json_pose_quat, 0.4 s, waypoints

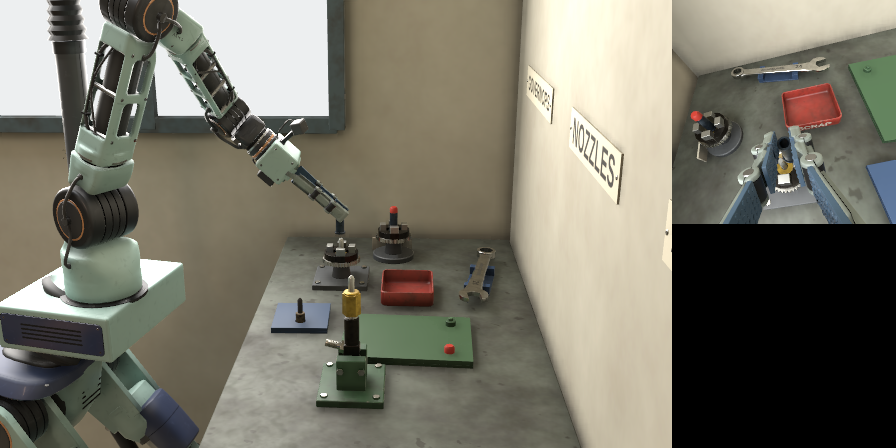R 359 326 159, 71 20 -68, 28 -96 0, 16. Base. Camera 820 -1170 640, -28 91 -31, 96 29 -1
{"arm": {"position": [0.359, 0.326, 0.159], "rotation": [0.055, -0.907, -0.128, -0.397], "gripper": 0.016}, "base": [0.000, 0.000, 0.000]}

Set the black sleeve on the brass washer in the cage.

{"arm": {"position": [0.328, 0.335, 0.149], "rotation": [0.055, -0.909, -0.128, -0.393], "gripper": 0.000}}
